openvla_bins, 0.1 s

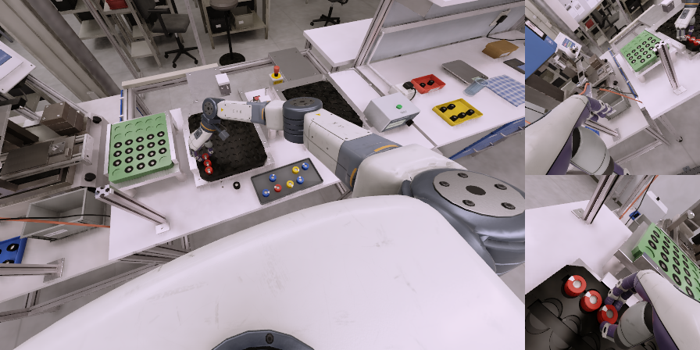R -246 -83 753, 0 47 88, -87 43 -23, 22, tips 14 29 124, 23 66 125, 6 66 125, -10 43 56, -22 41 51. L -500 269 173, 0 47 88, 39 81 -43, 96, tips 15 12 123, 21 -106 124, 4 -106 125, -13 -107 122, -28 -104 102. Base. Head -23 62. Camera 1536, 0 -47 -88

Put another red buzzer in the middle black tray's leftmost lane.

128 128 128 128 128 128 54 128 123 129 128 131 128 128 131 128 128 128 128 128 128 128 128 128 128 128 128 128 255 128 128 128 128 128 128 128 128 128 128 128 128 128 128 128 128 128 128 128 128
